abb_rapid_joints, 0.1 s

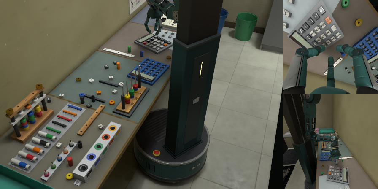R joints 0 -20 117 -31 -77 -123, 296 -50 137, -3 4 -100, -56 83 5, 36, tips 0 -27 152, 23 13 152, -23 13 153. Torso joints 829. Base. Camera -1043 999 1008, 63 -45 -63, -58 -82 0
MoveAbsJ [0.3,-19.5,117.4,-30.7,-76.8,-123.0], vmax, fine, tool0;
g_MoveTo 36.3;
Set_thumb [0.0,-26.7,152.3];
Set_index [22.7,13.1,152.4];
Set_middle [-23.0,13.3,152.6];
Set_torso [829.2];
Set_base [0.0,0.0,0.0];

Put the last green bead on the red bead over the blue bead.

MoveAbsJ [17.1,-20.4,115.0,-25.8,-66.7,-134.8], vmax, fine, tool0;
g_MoveTo 36.2;
Set_thumb [0.0,-26.1,152.6];
Set_index [22.9,13.1,152.4];
Set_middle [-22.8,13.0,152.2];
